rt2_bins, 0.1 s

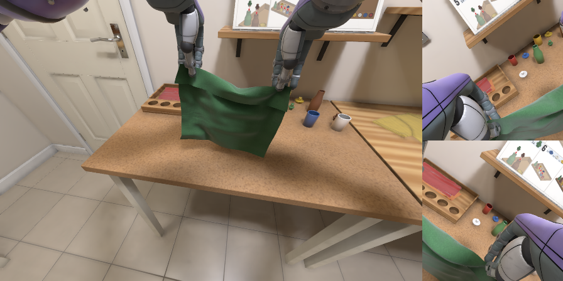R 522 -82 246, 0 0 -100, 100 -5 0, 0, tips 15 45 121, 21 56 125, 4 57 123, -12 54 121. L 530 94 263, 0 0 -100, -100 6 0, 0, tips 15 -42 122, 20 -57 125, 4 -57 124, -12 -53 122. Base. Head 8 42. Camera 214 12 360, 74 10 -67, 14 -99 0

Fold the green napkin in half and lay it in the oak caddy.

0 128 128 128 128 128 128 255 128 128 128 128 128 128 128 128 128 128 128 128 128 128 128 128 128 128 255 128 128 128 128 128 128 128 128 128 128 128 128 128 128 128 128 128
